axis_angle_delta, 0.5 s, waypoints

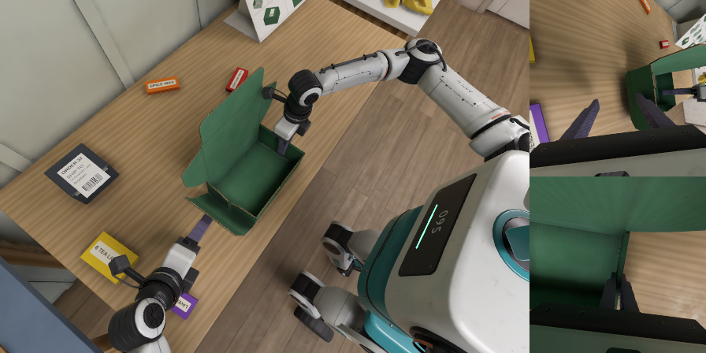R 497 -111 40, 0 6 -100, 3 -100 -6, 9. L 506 250 95, 25 -62 -74, 4 -76 65, 87. Base. Camera 354 276 743, 17 -36 -92, -79 -60 9

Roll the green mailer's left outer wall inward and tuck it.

right position: -0.1 0.2 0.0; rotation: -0.97 -0.08 0.23 2.2; gripper: 0.0
left position: 3.6 -6.3 -0.3; rotation: -0.60 -0.57 0.56 20.5; gripper: 7.9
base: 0.0 0.0 0.0
